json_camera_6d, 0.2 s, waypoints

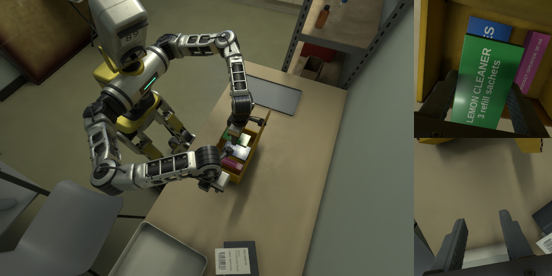R 13 161 715, 5 51 86, 87 40 -28, 39. L 130 -5 908, 5 51 86, -47 77 -43, 57. Base. Camera 908, -5 -51 -86
{"right": {"position": [0.013, 0.161, 0.715], "rotation": [0.486, -0.763, 0.427, 0.873, 0.398, -0.282], "gripper": 0.039}, "left": {"position": [0.130, -0.005, 0.908], "rotation": [0.882, 0.382, -0.277, -0.469, 0.770, -0.432], "gripper": 0.057}, "base": [0.000, 0.000, 0.000]}

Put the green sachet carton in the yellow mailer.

{"right": {"position": [0.013, 0.161, 0.715], "rotation": [0.486, -0.763, 0.427, 0.873, 0.398, -0.282], "gripper": 0.039}, "left": {"position": [0.136, 0.006, 0.924], "rotation": [0.881, 0.383, -0.277, -0.470, 0.771, -0.430], "gripper": 0.049}, "base": [0.000, 0.000, 0.000]}
